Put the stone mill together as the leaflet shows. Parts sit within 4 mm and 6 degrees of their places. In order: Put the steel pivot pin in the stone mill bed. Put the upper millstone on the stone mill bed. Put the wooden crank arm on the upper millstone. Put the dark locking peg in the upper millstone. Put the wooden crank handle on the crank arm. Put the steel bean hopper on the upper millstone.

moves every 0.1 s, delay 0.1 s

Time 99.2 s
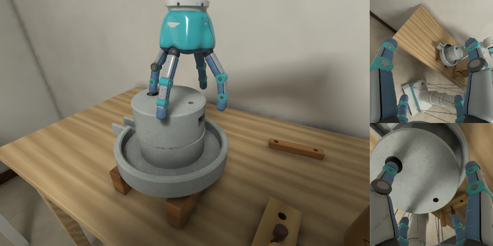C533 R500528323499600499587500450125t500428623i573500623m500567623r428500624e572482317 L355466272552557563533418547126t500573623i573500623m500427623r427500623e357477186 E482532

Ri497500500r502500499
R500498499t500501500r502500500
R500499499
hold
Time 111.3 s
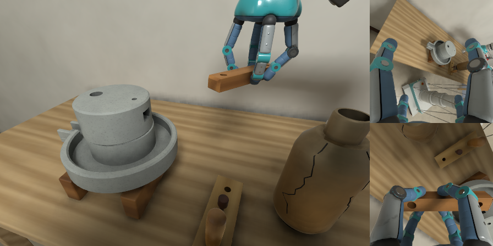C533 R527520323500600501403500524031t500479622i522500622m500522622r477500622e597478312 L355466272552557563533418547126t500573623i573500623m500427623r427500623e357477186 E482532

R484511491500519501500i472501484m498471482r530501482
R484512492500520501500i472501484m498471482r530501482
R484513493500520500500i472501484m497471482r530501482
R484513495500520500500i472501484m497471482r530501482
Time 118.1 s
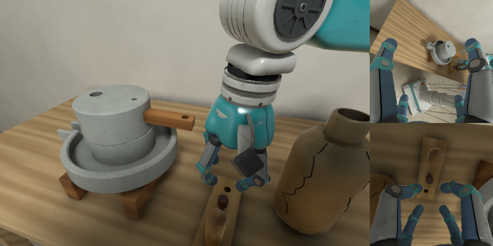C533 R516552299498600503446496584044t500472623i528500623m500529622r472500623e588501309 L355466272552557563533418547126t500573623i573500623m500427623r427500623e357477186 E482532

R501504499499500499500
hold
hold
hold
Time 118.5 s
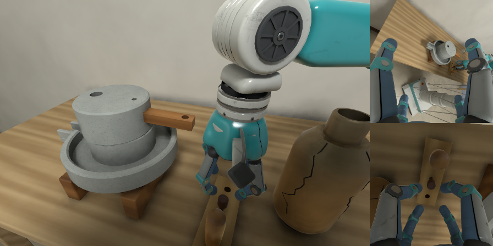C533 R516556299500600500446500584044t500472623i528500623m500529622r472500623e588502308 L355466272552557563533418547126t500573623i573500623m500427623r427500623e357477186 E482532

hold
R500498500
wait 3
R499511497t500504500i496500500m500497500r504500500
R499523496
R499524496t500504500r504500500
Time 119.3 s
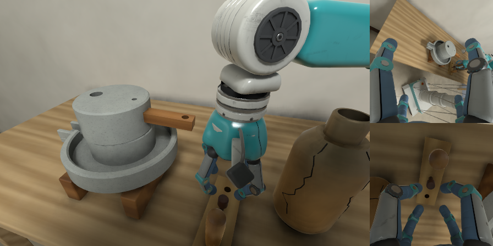C533 R516558298500600500446500584043t500472623i528500623m500528622r472500623e587503308 L355466272552557563533418547126t500573623i573500623m500427623r427500623e357477186 E482532

R500518498t500503500i497500500m500497500r503500500
R500510499m500497500
Rt500502499i497500499r504500499
Rt500507497i490500496m500491497r511500496
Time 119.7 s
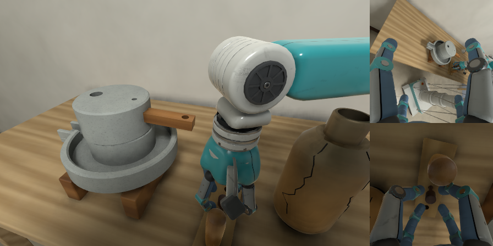C533 R516566297500600500446500584035t500477623i524500623m500525622r476500623e587507306 L355466272552557563533418547126t500573623i573500623m500427623r427500623e357477186 E482532

Rt500501500i499500500m500499500r502500500
Rt500500501i500500501m500499501r500500501
Rt500501502i500500502m500499502r500500502
Rr502500501
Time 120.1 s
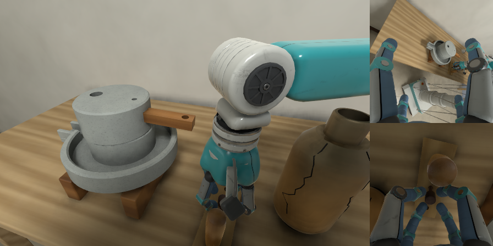C533 R516566297500600500446500584029t500479622i520500622m500521622r481500622e587507306 L355466272552557563533418547126t500573623i573500623m500427623r427500623e357477186 E482532

Rt500504501i497500501m500496501r504500501
Rt500505500i496500500m500495500r504500500
Rt500505500i496500500m500495500r505500500
Rt500506500i495500500m500494500r506500500
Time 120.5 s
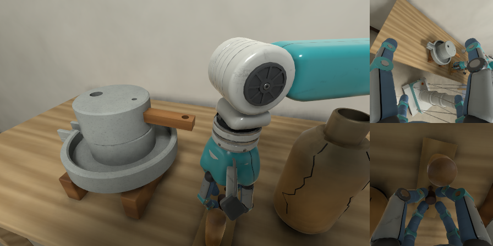C533 R516566297500600500446500584020t500484623i517500623m500517624r484500623e587507306 L355466272552557563533418547126t500573623i573500623m500427623r427500623e357477186 E482532

Rt500505500i495500500m500494500r505500500
Rt500501500i495500500m500499500r501500500
Rt500509494i487500493m500486492r514500492
Rt500519488i475500483m500473482r526500482
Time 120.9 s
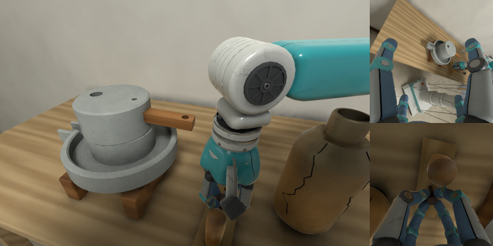C533 R516566298500600500446500584015t500487624i514500624m500515624r486500624e587507306 L355466272552557563533418546126t500573623i573500623m500427623r427500623e357477186 E482532

Rt500520487i474500481m500472480r528500480
Rt500517489i476500484m500474483r525500483
hold
Rt500516490
hold
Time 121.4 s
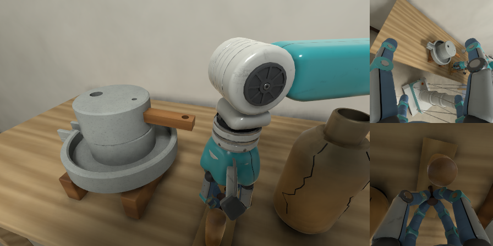C533 R516566298500600500446500584012t500489622i513500623m500514623r488500623e587507306 L355466272552557563533418547126t500573623i573500623m500427623r427500623e357477186 E482532

hold
R500492500
R500485500
R501481499
R501479499
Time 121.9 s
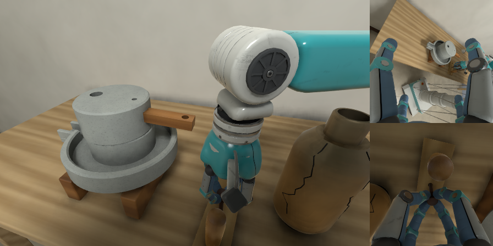C533 R516562298500600500446500584012t500489622i513500623m500514623r488500623e587506306 L355466272552557563533418547126t500573623i573500623m500427623r427500623e357477186 E482532

R500472500500498500500
R498464500500497500500
R492456502500495500500
R486452505500493500500
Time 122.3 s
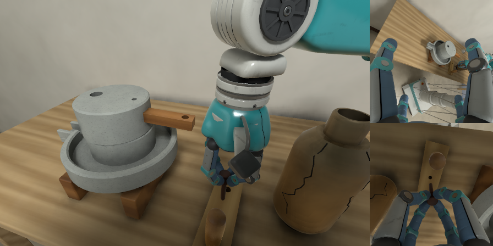C533 R515550298500600500444500583012t500489622i513500623m500514623r488500623e587501309 L355466272552557563533418547126t500573623i573500623m500427623r427500623e357477186 E482532

R480452509500492499500e475470515
R475454513500492499500e473459516
R470457516499492500500e470459513
R468460519499493500500
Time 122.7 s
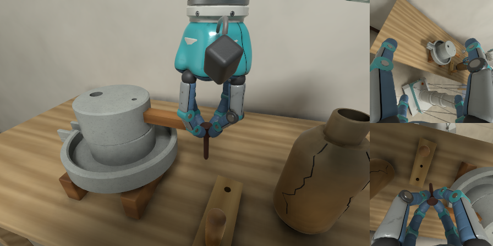C533 R505530303500600500434500575012t500489622i513500623m500514623r488500623e577487316 L355466272552557563533418547126t500573623i573500623m500427623r427500623e357477186 E482532

R467463522500493500500e468469505
R466464525500492501500e470464503
R466467528500492501500
R466471529500493500500
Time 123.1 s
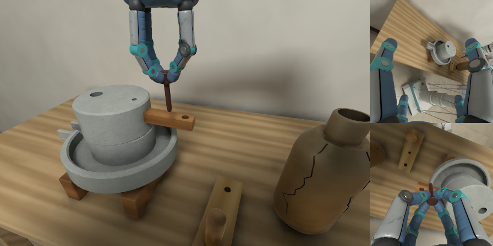C533 R491514313500600499426501568012t500489622i513500623m500514623r488500623e564472318 L355466272552557563533418547126t500573623i573500623m500427623r427500623e357477186 E482532

R468480529501493500500
R471491528501493501500
R481506519501495501500t500518488i473501480m500471479r527501480
R491516510501496500500i473501480
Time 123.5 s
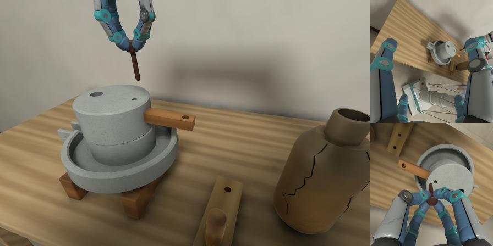C533 R478508326500600500420500560011t500489622i513500623m500514623r488500623e550466317 L355466272552557563533418547126t500573623i573500623m500427623r427500623e357477186 E482532

R498513504t500519488i472501479m500470478r528501480
Ri472501479
Ri472501479r528501480
Ri472501479r528501480
hold
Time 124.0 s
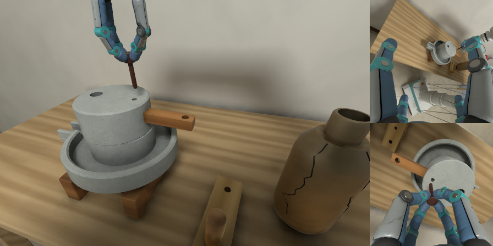C533 R477513328500600500418500558011t500489622i513500623m500513623r489500622e547468316 L355466272552557563533418547126t500573623i573500623m500427623r427500623e357477186 E482532

hold
R498503498
R496508497
R497512498
R499512499
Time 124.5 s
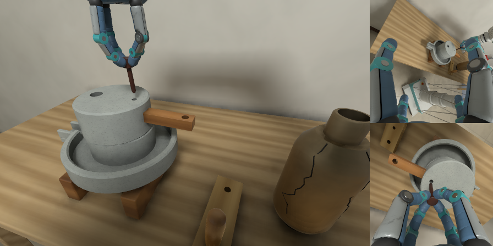C533 R476515327500600501418500558011t500489622i513500623m500513623r489500622e547469316 L355466272552557563533418547126t500573623i573500623m500427623r427500623e357477186 E482532

R500512499
R500512499
R500513499
R500515499t500521486i469501475m500467474r531501476
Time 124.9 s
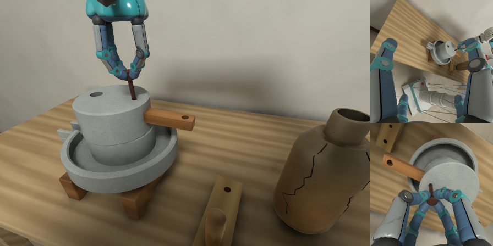C533 R475521327500600501418500558011t500489622i513500622m500513623r489500622e547472316 L355466272552557563533418546126t500573623i573500623m500427623r427500623e357477186 E482532

R500515499t500522485i468501474m500466473r532501475
R500515500i468501474r532501475
R500515500i468501474r532501475
R500515500
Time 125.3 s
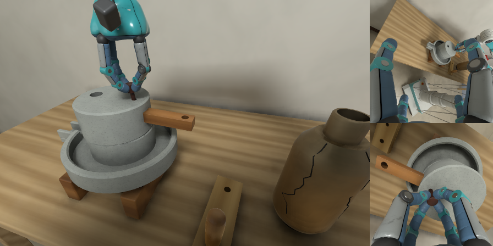C533 R475526327500600501418500558011t500489622i513500622m500513623r489500622e546475316 L355466272552557563533418546126t500573623i573500623m500427623r427500623e357477186 E482532

R499513500
R499509500
hold
hold
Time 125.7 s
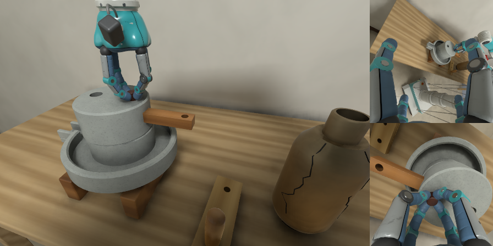C533 R476530327500600501418500558011t500489622i513500622m500513623r489500622e547477316 L355466272552557563533418546126t500573623i573500623m500427623r427500623e357477186 E482532

Ri468501474r532501475
hold
Rt500517489i474501482m500473481r525501482
R499501500t500506497i490500495m500490495r510500495
R500498500t500499500i501500500m500501500r499500500
R500497499t500498500i502500500m500502500r498500500
Rt500497500i503500500m500503500r497500500
R500497499t500497500i503500500m500503500r497500500
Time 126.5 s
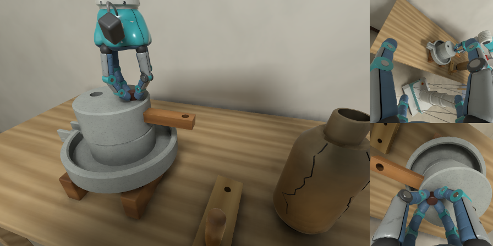C533 R476529327500600500418500558015t500487623i515500623m500515623r486500623e547477315 L355466272552557563533418547126t500573623i573500623m500427623r427500623e357477186 E482532

R501495500t500487500i512500500m500511500r487500500
R501487500t500486500i513500500m500513500r486500500
R501477499e500484502
R503470493500496500500m500506500
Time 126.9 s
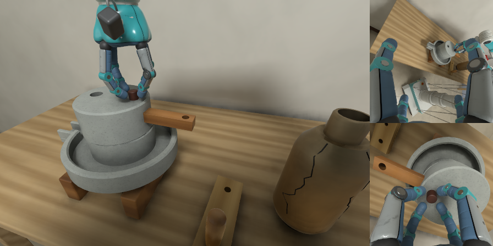C533 R476527327500600500418500558034t500476623i523500623m500523623r477500623e547476316 L355466272552557563533418547126t500573623i573500623m500427623r427500623e357477186 E482532

R507469485500492500500
R515483472500487500500
R523501461500484500500
R529515458500483500500
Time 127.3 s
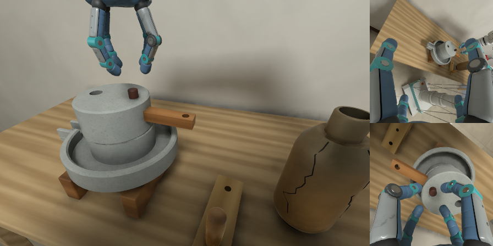C533 R479516321500600501412500548045t500471623i529500623m500529623r471500623e551469317 L355465272552557563533418547126t500573623i573500623m500427623r427500623e357477186 E482532

R530521460500482500500
R531525463500482499500
R532528464500482499500
R532531467500483500500
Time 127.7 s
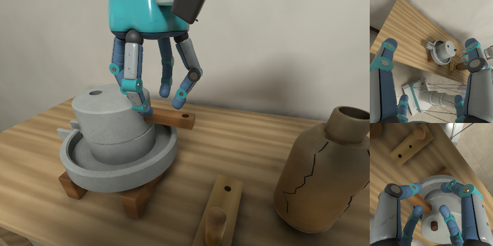C533 R491524304500600501403500524045t500471623i529500623m500529623r471500623e562476318 L355465272552557563533418547126t500573623i573500623m500427623r427500623e357477186 E482532

R531532470499483500500
R529531474499484500500
R525530479500486500500
R518526486500488500500
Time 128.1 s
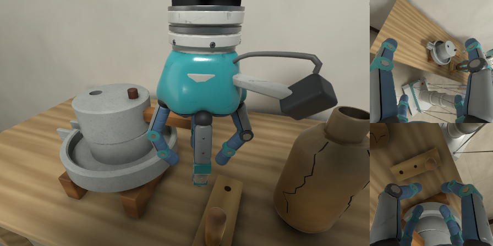C533 R505538290500600500400500498045t500471623i529500623m500529623r471500623e572485317 L355465272552557563533418546126t500573623i573500623m500427623r427500623e357477186 E482532

R512522491500491500500
R506512496500495500500
R502504498
hold
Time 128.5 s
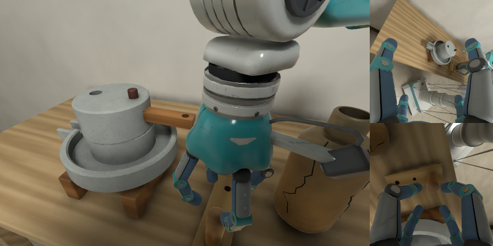C533 R510548286500600500401500485045t500471623i529500623m500529623r471500623e576490315 L355465272552557563533418547126t500573623i573500623m500427623r427500623e357477186 E482532

hold
R499509497
R498519494
R499524495
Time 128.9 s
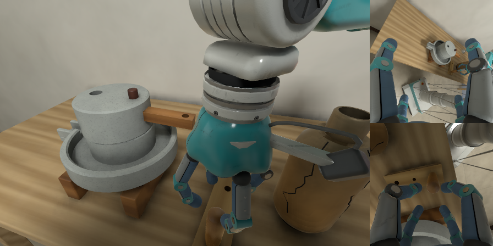C533 R510549285500600500401500485045t500471623i529500623m500529623r471500623e576491315 L355465272552557563533418547126t500573623i573500623m500427623r427500623e357477186 E482532

R500523498
R500519500
R500514500
R500507500
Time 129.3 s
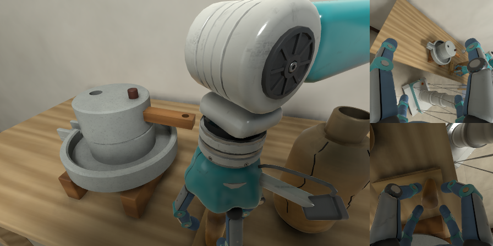C533 R510560284500600500401500485045t500471623i529500623m500529623r471500623e576497313 L355465272552557563533418547126t500573623i573500623m500427623r427500623e357477186 E482532

hold
hold
hold
Rt500505500i496500500m500495500r505500500
hold
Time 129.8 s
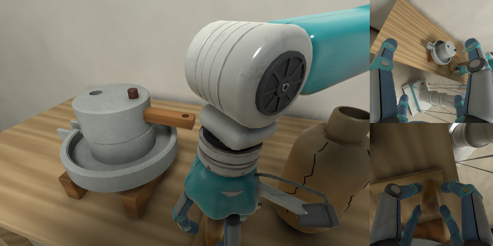C533 R510562284500600500401500485045t500471623i529500623m500529623r471500623e576498312 L355465272552557563533418547126t500573623i573500623m500427623r427500623e357477186 E482532

Ri496500500m500495500
Rt500505500i496500500m500495500r505500500
Ri496500500m500495500r505500500
Rt500505500i496500500m500495500r505500500
